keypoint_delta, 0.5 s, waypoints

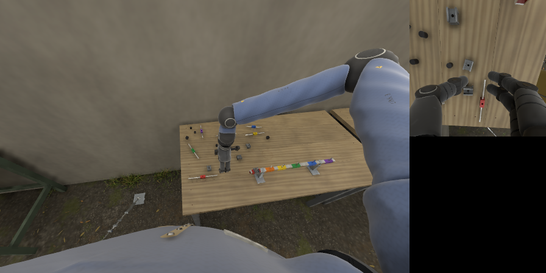R 99 734 398, 1 100 0, 15 0 -99, 41, tips 0 -32 177, 15 31 178, -15 31 178. Base. Camera 831, 0 77 64, 100 0 0

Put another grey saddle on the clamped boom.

R427534515499499506501500497t500500500i500500500m500501500 B500500500
